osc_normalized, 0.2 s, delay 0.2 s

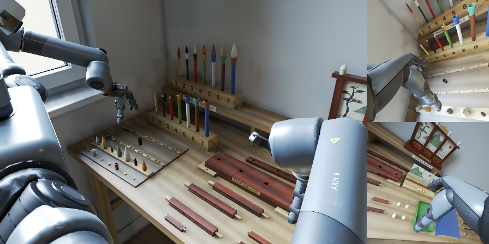R 538 -279 262, 0 0 -100, 100 0 0, 96, tips 17 -13 122, 29 106 123, 6 107 125, -18 107 121. L 412 473 177, 3 -1 -100, -73 -68 -1, 96, tips 17 13 122, 29 -107 123, 6 -104 124, -13 -40 67. Base. Camera 113 -542 711, 41 77 -49, 87 -49 -5

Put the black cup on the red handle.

[0.000, 0.000, 0.000, 0.000, 0.000, 0.000, -1.00, 0.000, 0.000, 0.000, 0.000, 0.000, 0.000, 0.000, 0.000, 0.000, 0.000, 0.000, 0.000, 0.032, 0.025, -0.015, -0.014, -0.001, 0.014, -1.00, 0.000, 0.000, 0.000, 0.000, 0.000, 0.000, 0.000, 0.000, 0.000, 0.000, 0.000, 0.000, 0.000, 0.000, 0.000]
